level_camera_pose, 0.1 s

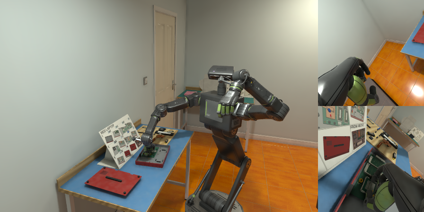R -93 861 1556, -5 100 5, 23 -4 97, 12, tips 17 28 107, 18 65 108, 7 45 63, -10 43 56, -22 42 51. L 325 373 1041, 1 100 0, 73 -1 68, 18, tips 17 -23 106, 17 -70 108, 6 -43 74, -10 -40 66, -22 -39 60. Base. Camera 877, 0 29 96, 100 0 0
R477715639495600505523496597012t500500500i500500500m500500500r500500500l500500500 L581593510501600500573499568018t500500500i500500500m500500500r500500500l500500500 B500500500

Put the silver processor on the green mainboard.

R477715639495600505523496597011t499499500i500501500m500499501 L581593510501600500573499568019t500500501
